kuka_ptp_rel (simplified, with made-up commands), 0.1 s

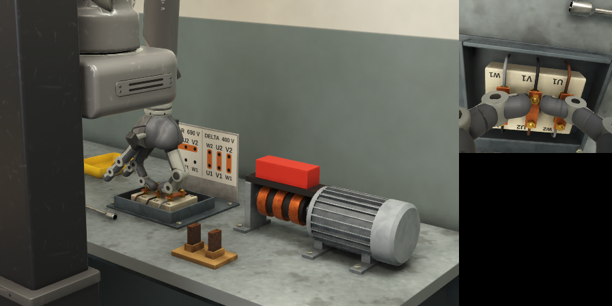R joints -25 57 8 113 -33 13 -39, 444 254 52, 0 3 -100, -8 100 3, 9, tips 0 -17 158, 30 125 157, 0 15 161, -30 122 159. Torso joints 941. Base. Camera -714 -910 573, 74 62 -26, 64 -77 1

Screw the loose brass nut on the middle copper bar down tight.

PTP_REL {A1 1.16, A2 0.24, A3 1.35, A4 -0.15, A5 -3.68, A6 1.04, A7 -5.66}
GRIP(0.1)
SET_thumb({thumb_x 0.0, thumb_y 2.6, thumb_z 0.0})
SET_middle({middle_x 0.0, middle_y -2.6, middle_z 0.0})
SET_ring({ring_x 0.0, ring_y -1.0, ring_z 1.0})
